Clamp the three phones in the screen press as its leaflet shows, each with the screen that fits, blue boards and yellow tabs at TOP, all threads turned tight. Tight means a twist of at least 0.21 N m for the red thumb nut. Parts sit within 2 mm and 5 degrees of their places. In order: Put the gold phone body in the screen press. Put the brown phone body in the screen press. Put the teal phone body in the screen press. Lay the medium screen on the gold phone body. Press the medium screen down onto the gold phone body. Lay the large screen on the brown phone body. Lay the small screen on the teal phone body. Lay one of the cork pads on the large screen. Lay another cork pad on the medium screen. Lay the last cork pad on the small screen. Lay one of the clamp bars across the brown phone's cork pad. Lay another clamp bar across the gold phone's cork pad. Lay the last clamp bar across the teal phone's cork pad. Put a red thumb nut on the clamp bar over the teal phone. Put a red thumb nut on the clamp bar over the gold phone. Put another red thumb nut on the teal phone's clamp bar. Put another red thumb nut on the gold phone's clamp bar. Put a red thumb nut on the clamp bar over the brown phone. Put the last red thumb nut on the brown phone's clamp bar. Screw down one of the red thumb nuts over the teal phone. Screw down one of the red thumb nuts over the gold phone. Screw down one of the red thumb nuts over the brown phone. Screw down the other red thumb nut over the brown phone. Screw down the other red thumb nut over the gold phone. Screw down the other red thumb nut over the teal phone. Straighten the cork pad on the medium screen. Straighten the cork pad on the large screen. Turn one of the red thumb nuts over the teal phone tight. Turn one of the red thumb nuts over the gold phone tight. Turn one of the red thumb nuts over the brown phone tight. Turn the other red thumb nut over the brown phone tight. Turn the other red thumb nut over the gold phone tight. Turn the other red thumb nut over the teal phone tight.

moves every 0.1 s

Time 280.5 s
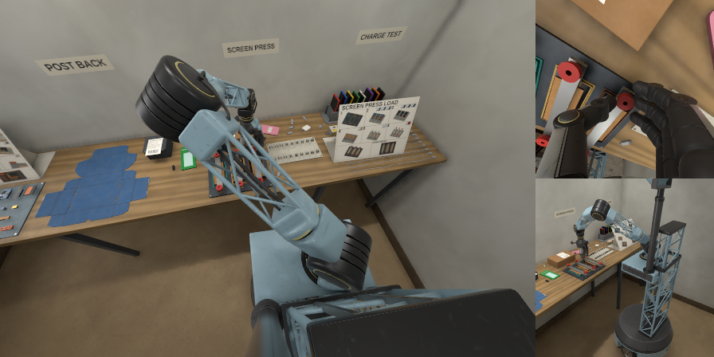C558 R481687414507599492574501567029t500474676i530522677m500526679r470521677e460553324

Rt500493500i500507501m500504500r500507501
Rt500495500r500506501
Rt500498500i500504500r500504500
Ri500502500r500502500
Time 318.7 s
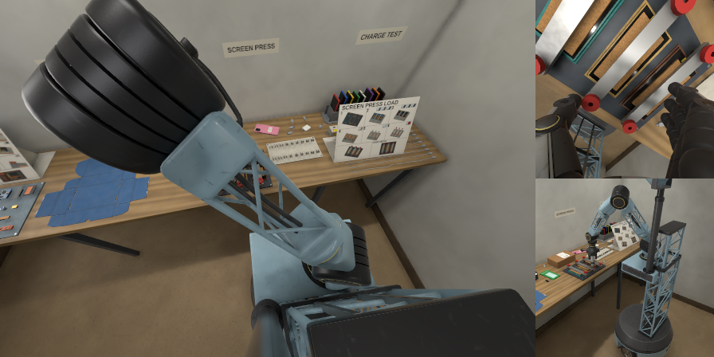C558 R475685372509599511560486579143t500414675i530580679m500580678r470580678e472526289

R501500524
R511500521t500502501
R519499516t500506502
R525500505t500509503
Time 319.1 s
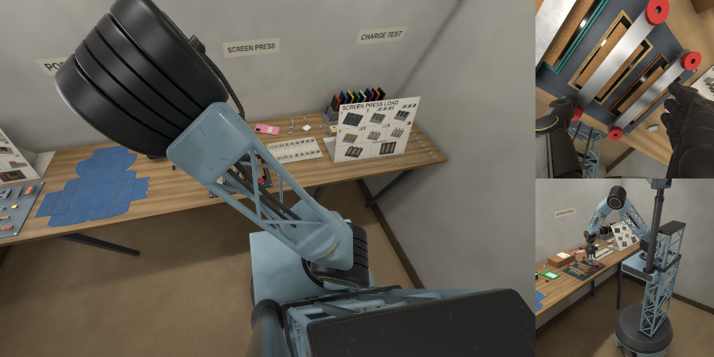C558 R477685379508599511562486577148t500409673i530580679m500580678r470580678e472528295

R529500494t500511503e511492504
R524501480t500507502
R513501475t500501500
R500501475
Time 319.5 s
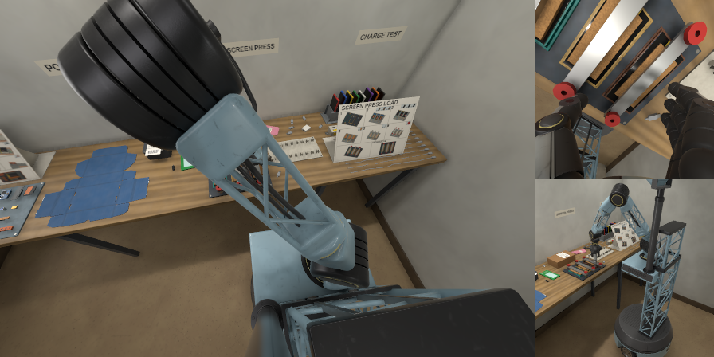C558 R486685373508599511562486577132t500425678i530580679m500580678r470580678e476525295

R490500477t500494499
R481500484t500491498
R475500494t500489498
R474500508t500490497
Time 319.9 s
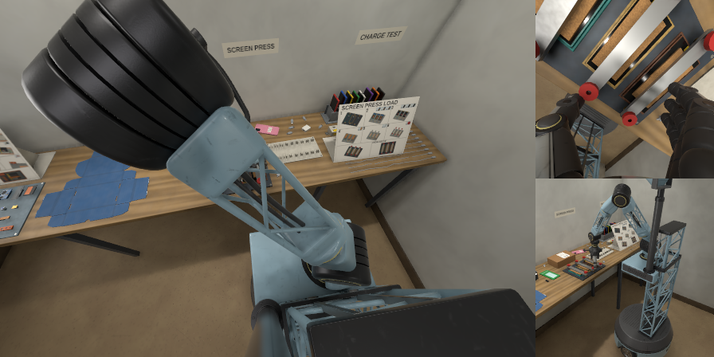C558 R478684368509599511560486579140t500416676i530580679m500580678r470580678e474524289

R481500517t500495498
R492500522
R503500523
R513500520t500502501
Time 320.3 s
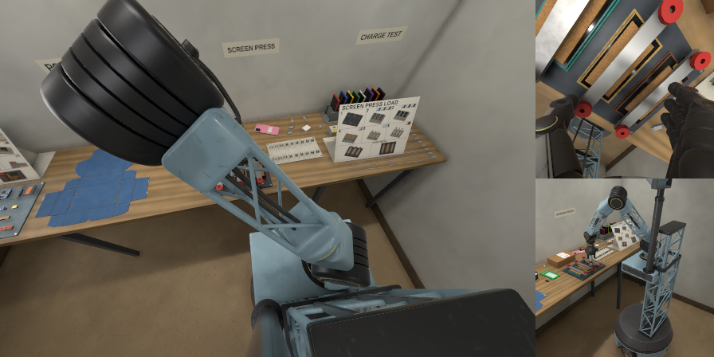C558 R476685377509599510561486578148t500409673i530580679m500580678r470580678e471528292

R520499515t500506502
R526500503t500510504e509495508
R528501491t500512504
R523502478t500509503
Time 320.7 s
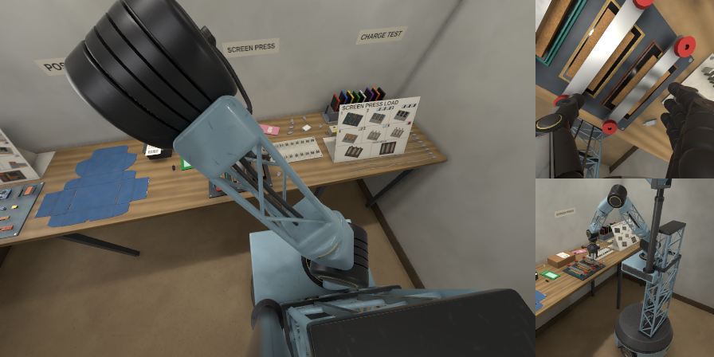C558 R484684378507599510564488576137t500420677i530580679m500580678r470580678e474527296

R512503473t500503501
R497501475t500499500
R487501478t500495499
R479500486t500490498
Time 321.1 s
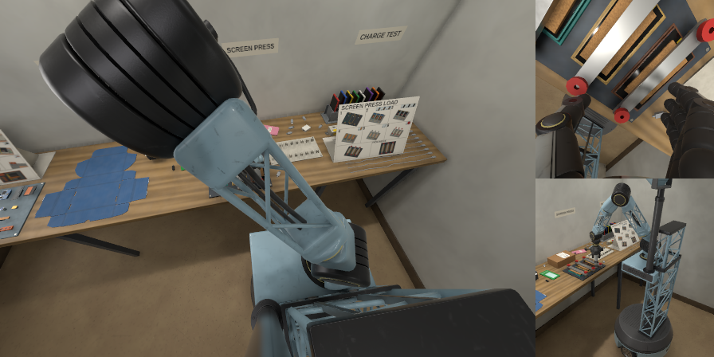C558 R483685368509599511560486579129t500428679i530580679m500580678r470580678e476524291

R474500496t500487497
R473500510t500488497
R481500519t500494498
R493500523
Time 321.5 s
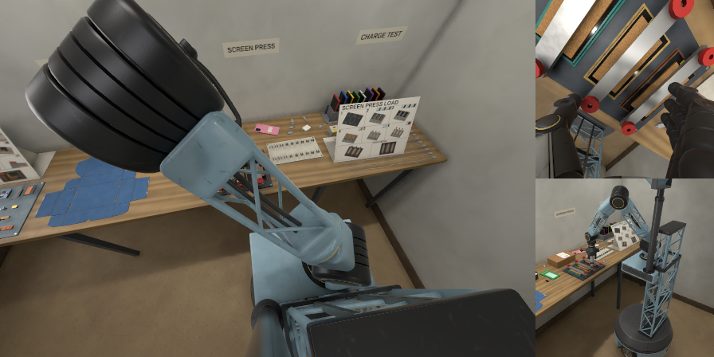C558 R474685373509599511560486579143t500414675i530580679m500580678r470580678e471527289

R505500523t500501500e496507515
R515499520
R523500513t500505501
R527500502t500507502
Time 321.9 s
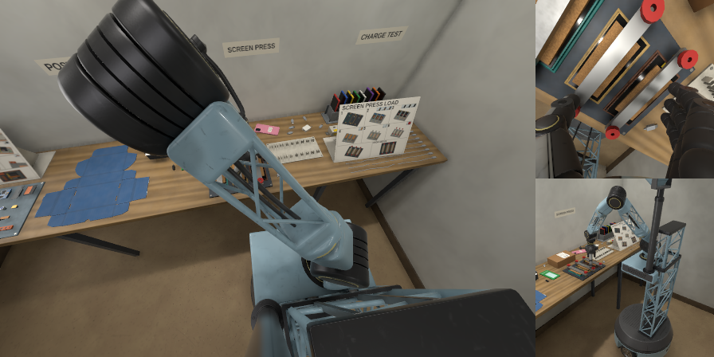C558 R480684381508599511563487577144t500413674i530580679m500580678r470580678e472528295

R528500492t500507502
R523494488t500504501
R514487491t500501501
R506489496t500499500
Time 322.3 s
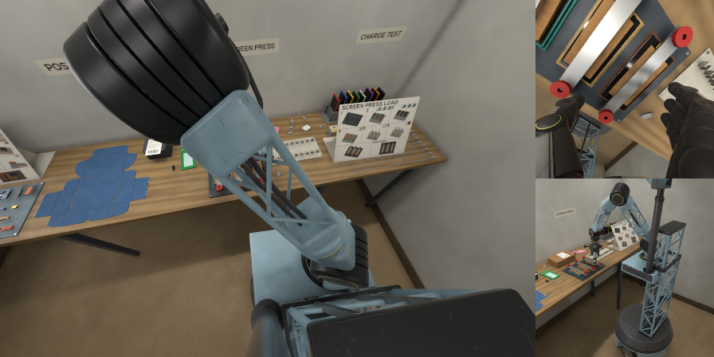C558 R488681377508599511561487578138t500419676i530580679m500580678r470580678e478523295

R502496498
hold
hold
R478498487e499497488
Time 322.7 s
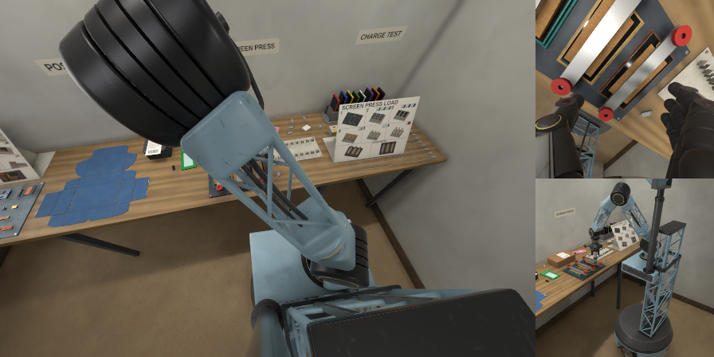C558 R487680376509599511561486578139t500418676i530580679m500580678r470580678e478523294

R455497475e493499474
R444504469
R447513470
R466511482
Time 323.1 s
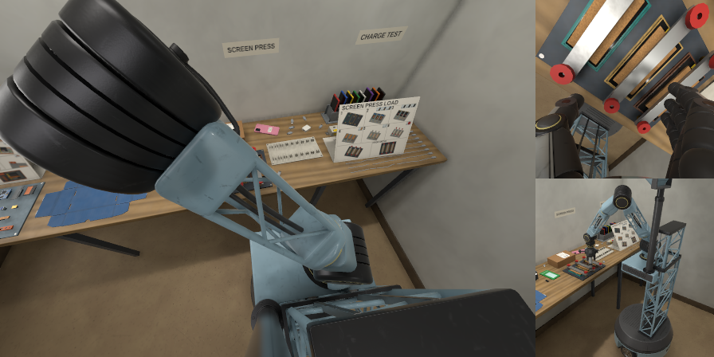C558 R465683364509599511561486578139t500418676i530580679m500580678r470580678e472525283

R488504493
hold
R501500500
hold
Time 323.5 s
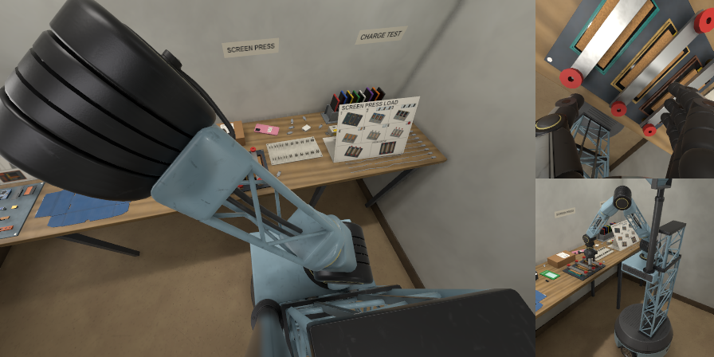C558 R463684363509599511561486578139t500418676i530580679m500580678r470580678e470526282

hold
hold
R500501501
R499503501
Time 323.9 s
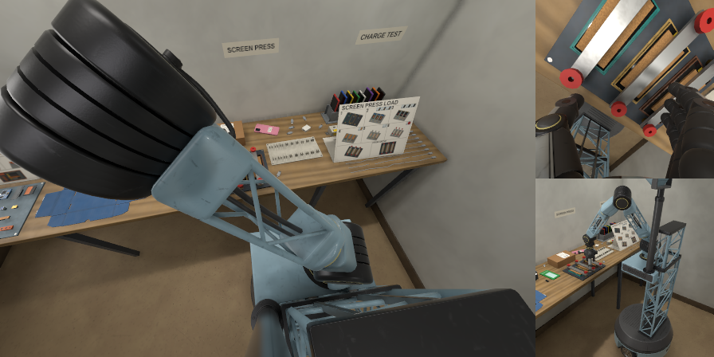C558 R463684363508599511561486578139t500418676i530580679m500580678r470580678e470526282

R493502499
R485500496
R480499496
R479500499
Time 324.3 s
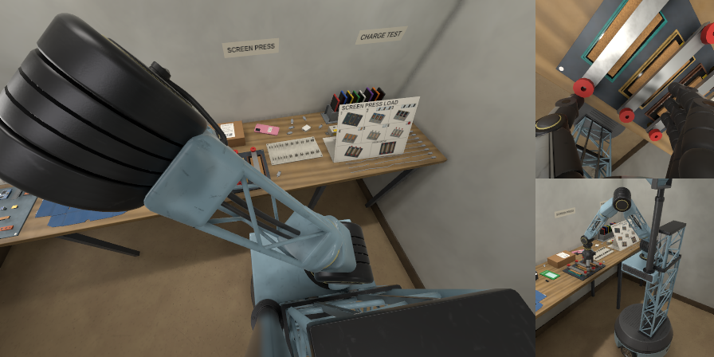C558 R457684362509599511561486578139t500418676i530580679m500580678r470580678e468528280

R480500506
R481500514
R488500521
R498500525e493508513
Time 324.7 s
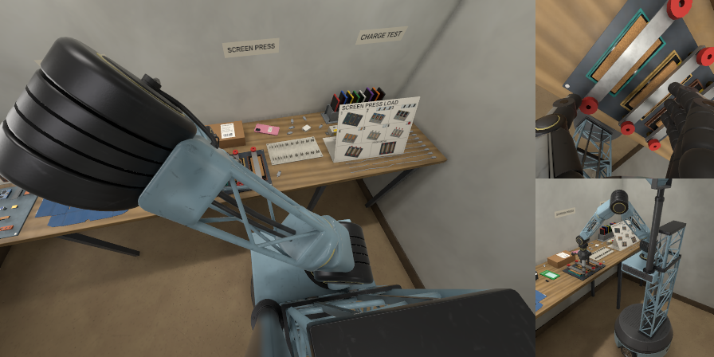C558 R450684368509599511560486579144t500413675i530580679m500580678r470580678e464532281

R509500523t500504502
R518499518t500507502
R525500508t500509503
R529500497t500511503
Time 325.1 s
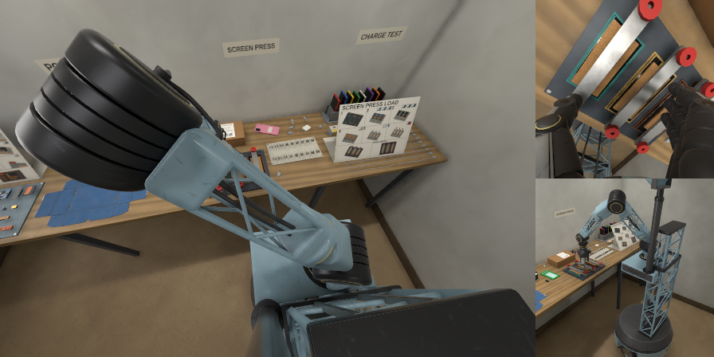C558 R456684375508599511564487576138t500419676i530580679m500580678r470580678e464532286

R525501483
R515502477
R502501476t500497499
R492500477t500495499
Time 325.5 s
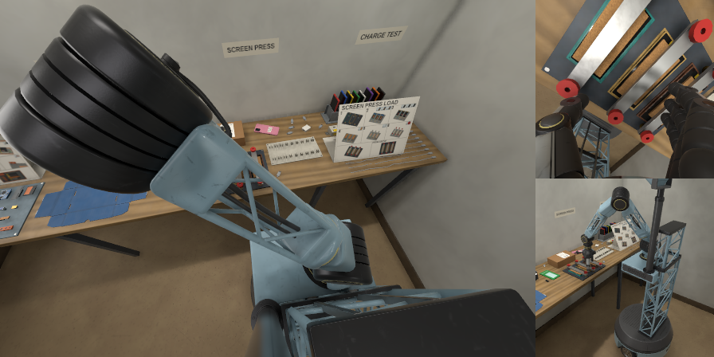C558 R461685366508599511561486578131t500426678i530580679m500580678r470580678e468528284

R482500483t500492498
R476500492t500491498
R475499506t500491498
R480499516t500495498e486512502
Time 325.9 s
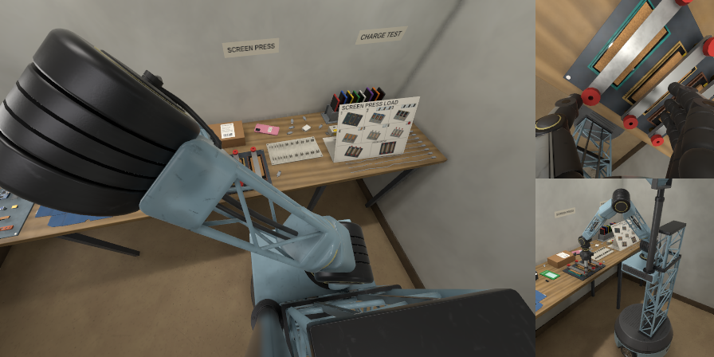C558 R452685364509599511560486579142t500415675i530580679m500580678r470580678e466530280

R490500522
R500500524
R511500521
R520499516t500505502
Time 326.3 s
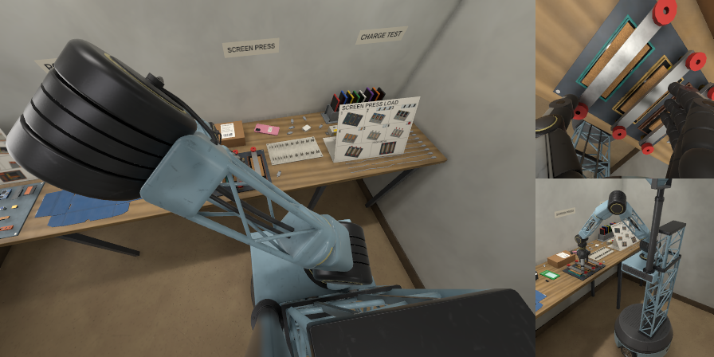C558 R452685373508599511561486578148t500408673i530580679m500580678r470580678e463533285

R526499506t500508503
R529500494t500511504
R524502480t500508503
R514502474
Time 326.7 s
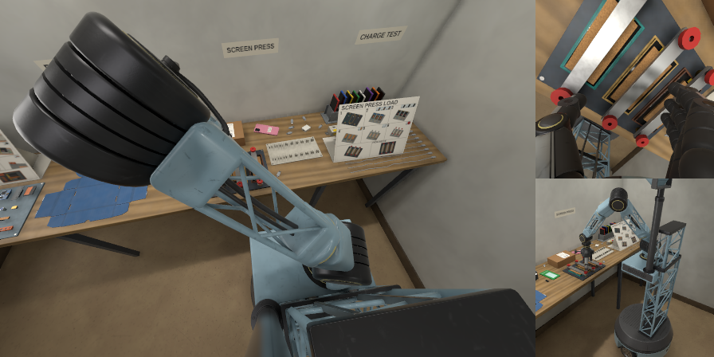C558 R461685370508599511563487577134t500423677i530580679m500580678r470580678e467530287

R499500475
R489500477t500495499
R481500485t500492498
R475500494t500490497
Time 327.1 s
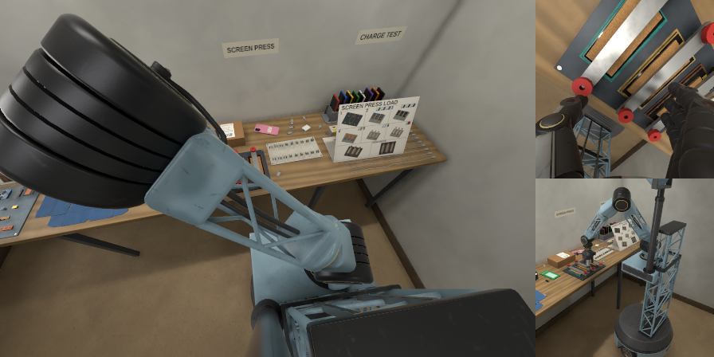C558 R458685363509599511560486579133t500424678i530580679m500580678r470580678e467528281

R474499507t500491497e487511495
R481500517t500495498
R492500523
R503500525
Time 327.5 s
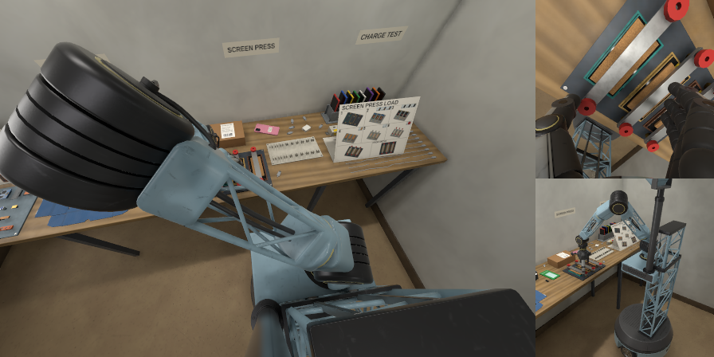C558 R450685369509599511560486578146t500411674i530580679m500580678r470580678e463533282

R513499520t500503501
R521499514t500506502
R526500503t500509503
R528501491t500511503
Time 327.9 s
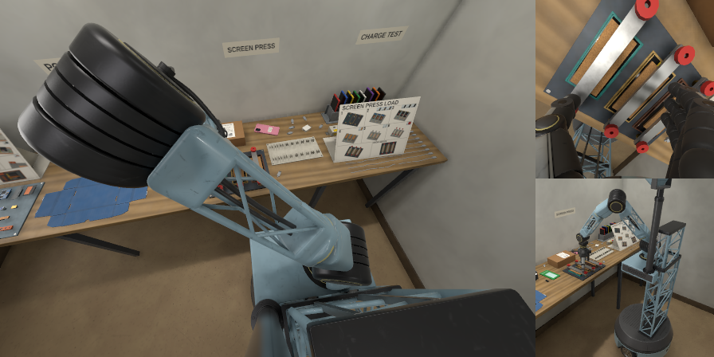C558 R456684375507599511564487576144t500413674i530580679m500580678r470580678e465532287

R523503478t500508502
R512503473t500503501
R497501475t500499500
R487500478t500495499
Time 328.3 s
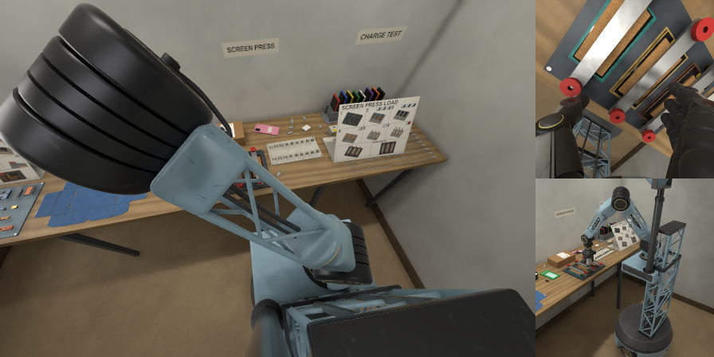C558 R460684365508599511561486578130t500427678i530580679m500580678r470580678e468528284

R479500486t500492499e491505483
R474500496t500489498e487509488
R474499509t500490498
R482500519t500495498
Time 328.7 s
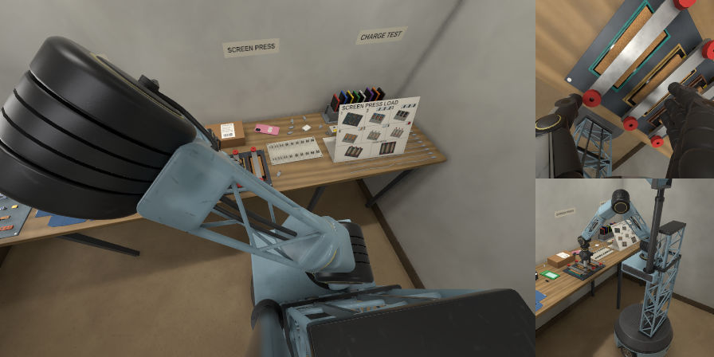C558 R451684365509599511560486579142t500415676i530580679m500580678r470580678e465531279

R494500524
R504500524
R515499520t500503501
R523500513t500505502
